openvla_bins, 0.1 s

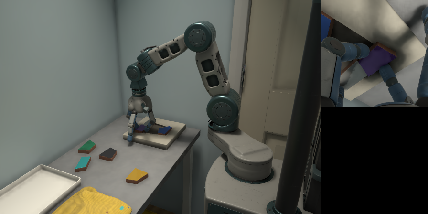R -84 88 1188, 3 88 47, -89 -19 41, 29, tips 0 -24 156, 97 0 156, 0 24 156, -97 0 156. Camera 579, -2 -92 -38

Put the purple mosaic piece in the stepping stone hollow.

128 128 128 128 128 129 24 128 125 129 128 128 128 128 132 130 128 128 128
